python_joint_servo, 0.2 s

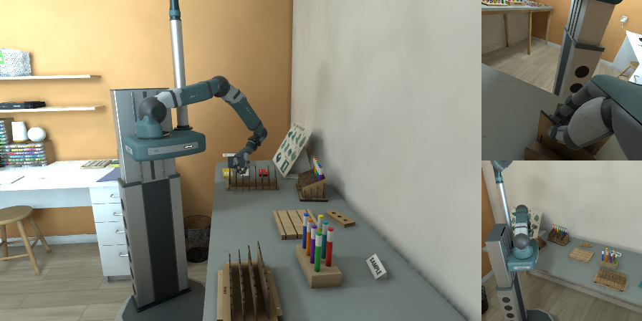R joints -96 69 71 85 -137, 50 431 94, 43 -22 -88, -45 -89 0, 0, tips 15 38 124, 21 53 126, 5 52 125. Torso joints 748. Base. Camera 1270 -346 534, -82 52 -26, 54 84 -2
arm.servo_j([-1.673, 1.204, 1.246, 1.487, -2.398])
arm.gripper.move(0.000)
arm.move_thumb(0.015, 0.038, 0.124)
arm.move_index(0.021, 0.053, 0.126)
arm.move_middle(0.005, 0.052, 0.125)
torso.move(0.748)
base.move(0.000, 0.000, 0.000)

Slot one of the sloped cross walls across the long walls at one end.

arm.servo_j([-1.660, 1.084, 1.330, 1.511, -2.378])
arm.move_thumb(0.016, 0.051, 0.119)
arm.move_index(0.020, 0.042, 0.121)
arm.move_middle(0.004, 0.050, 0.123)
